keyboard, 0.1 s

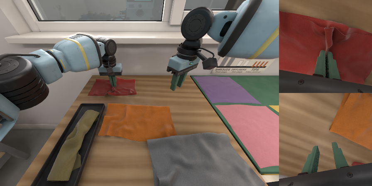R 153 243 316, -1 100 0, -82 -1 -57, 30. L -150 340 453, -1 100 0, -100 -1 -4, 3. Base. Head 0 42. Camera 1148, 0 67 74, 100 0 0

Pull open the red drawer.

L> r6
